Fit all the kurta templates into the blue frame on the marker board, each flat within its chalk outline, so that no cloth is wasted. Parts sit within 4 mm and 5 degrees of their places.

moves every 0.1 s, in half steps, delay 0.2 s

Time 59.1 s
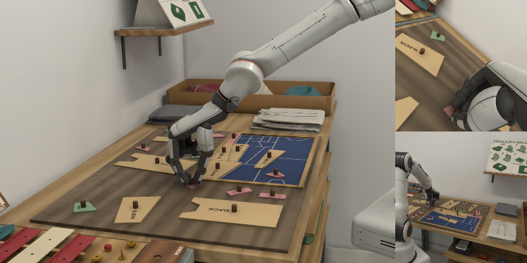C516 R494619563500600500402500520005t521554677i534580678m509581678r486557594l469555585e620508557

R502496501t500503498i500499499m500500499r500500499l501501499
R502482501r500500497l501501497
R504464501t501504499i499498500m500498500r500500496
R511452501500508500500l500500497
R523454500500516500500
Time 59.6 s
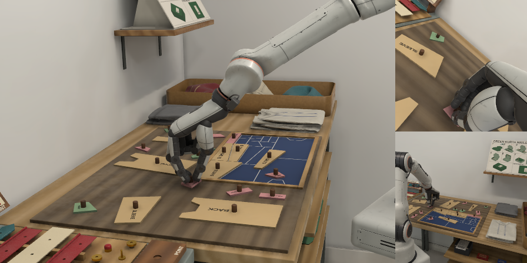C516 R494617563500600500402500520002t521556676i534579678m509580677r486557592l470556583e621507557

R543466499500528500500
R560480501499540498500
R568492501501550498500
R575498501501554498500
R577500503501556498500
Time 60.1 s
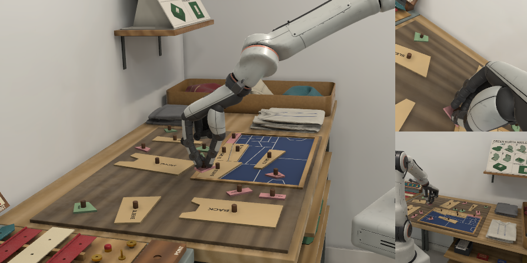C516 R504608563500600499410500543002t521556677i534578678m509580678r486557590l469556581e632506556

R577500503499556498500
R577500503501556498500
R577500503501556498500
R577504501499556496500
R579510502499556496500
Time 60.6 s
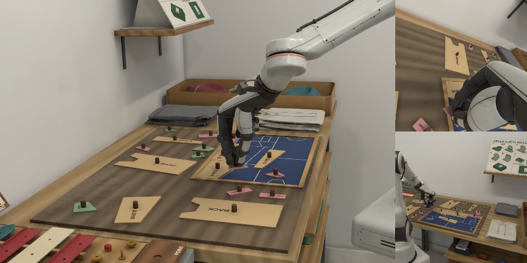C516 R524607564498600500443499582002t521556677i533578678m509579678r486557590l469556581e643505556

R575514501501554496500
R572516500498550494500
R558514501498540494500
R538510502499526496500
R519506501499514496500
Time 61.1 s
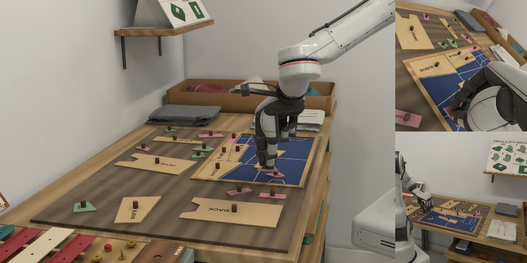C516 R544610564498600500489500599002t521556677i533578678m509579678r486557590l469556581e646505557

hold
R502502501
hold
hold
hold
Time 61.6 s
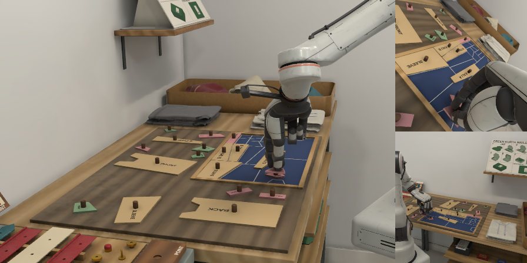C516 R547611564500600500498500600002t521556677i533578678m509579678r486557590l469556581e645505556

R502508499502494501500
R502518499504490501500
R502524499504492501500
R501522502502494501500
R502516501
R502512501
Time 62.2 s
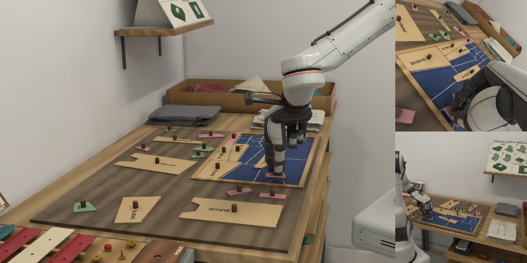C516 R547615564499600502493498600002t521556677i534578678m509579678r486557590l469556581e644505556

R502508499
R500506500
R500504500501500502500
R500504500
R502502499
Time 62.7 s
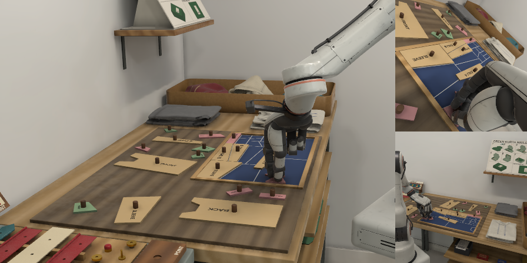C516 R547618564499600503492497600002t521556677i533578678m509579678r486557590l469556581e643505556

R502502499
hold
Rt499503499i500497499m500498499r500501499
R501502502
hold
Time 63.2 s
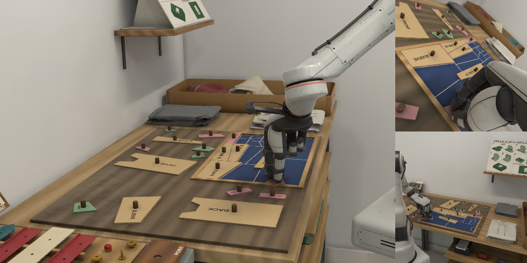C516 R547619564498600503492497600002t522556677i534578678m509579678r486557590l469556581e643505556

Rt500502499i500498499m500499499
Rt500501500i499500500m500499500
R502500501t500499500i500501500m500501500
Ri500502500m500502500
Rt500498500i500503500m500502500
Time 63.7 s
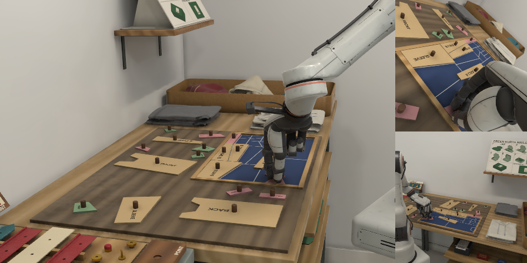C516 R547619564498600503492497600001t521556676i534578678m509579678r486558589l469556581e643505556

Rt500497500i500503500m500503500
Rt500492500i500507500m500506500r500500501l500500501
Rt500489500i500507500m500508500r500500503l500500502
Rt500488500m500504500
Rt500491501i500502500r500500503l501500502
